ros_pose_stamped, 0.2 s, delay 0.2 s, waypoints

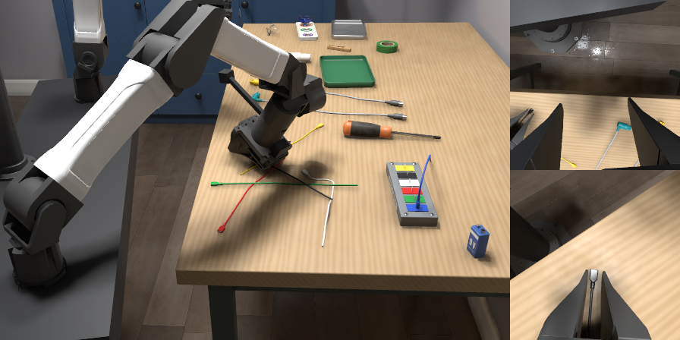R 366 94 816, -33 43 -84, 79 62 0, 16. L 285 286 992, -11 2 -99, 5 100 1, 75. Camera 283 -933 1369, 10 85 -51, 99 -13 -2
right_pose: {position: {x: 0.3658, y: 0.0945, z: 0.8155}, orientation: {x: -0.418, y: -0.863, z: -0.125, w: 0.253}}
right_gripper: {position: 0.0163}
left_pose: {position: {x: 0.2849, y: 0.2856, z: 0.9922}, orientation: {x: -0.025, y: -0.998, z: -0.006, w: 0.054}}
left_gripper: {position: 0.0750}

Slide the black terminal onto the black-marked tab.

right_pose: {position: {x: 0.3662, y: 0.0942, z: 0.8145}, orientation: {x: -0.419, y: -0.863, z: -0.124, w: 0.254}}
right_gripper: {position: 0.0123}
left_pose: {position: {x: 0.2850, y: 0.2856, z: 0.9922}, orientation: {x: -0.025, y: -0.998, z: -0.006, w: 0.054}}
